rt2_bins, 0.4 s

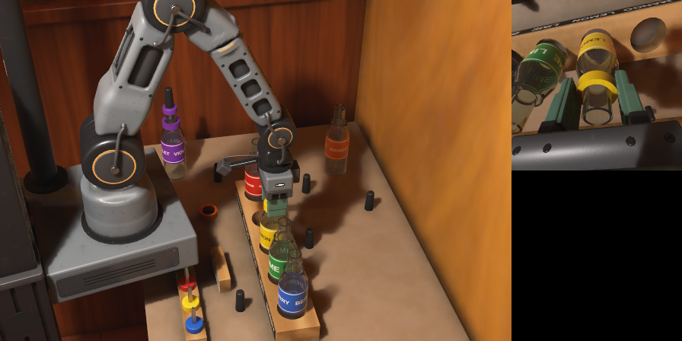R 361 -49 170, 0 0 -100, 19 98 0, 42. Base. Camera -97 -1098 1178, 29 72 -63, 93 -37 0

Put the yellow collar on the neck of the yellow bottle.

0 128 128 128 128 128 128 85 128 128 128
